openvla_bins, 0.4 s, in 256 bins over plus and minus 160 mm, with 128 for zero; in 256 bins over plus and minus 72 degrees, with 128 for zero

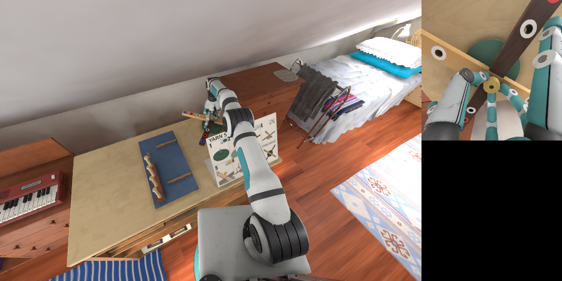R 13 -165 1065, 0 62 79, -75 -52 41, 29, tips 0 -22 147, 112 -37 130, 13 18 147, -13 18 147, -113 -36 130. Base. Camera 828, 0 -61 -79

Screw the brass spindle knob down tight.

128 128 128 128 162 172 16 128 145 117 123 130 133 120 117 119 136 116 119 133 130 132 128 128 128
